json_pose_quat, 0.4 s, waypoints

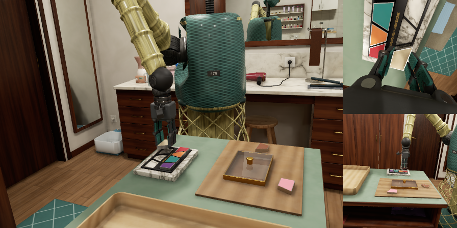R 591 -213 66, 0 0 -100, -36 -93 0, 38. Base. Camera 1571 -104 464, -95 -8 -29, -6 100 -7
{"arm": {"position": [0.591, -0.213, 0.066], "rotation": [0.001, 0.983, -0.185, -0.001], "gripper": 0.038}, "base": [0.000, 0.000, 0.000]}

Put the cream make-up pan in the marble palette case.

{"arm": {"position": [0.590, -0.215, 0.063], "rotation": [0.000, 0.983, -0.185, 0.000], "gripper": 0.023}}
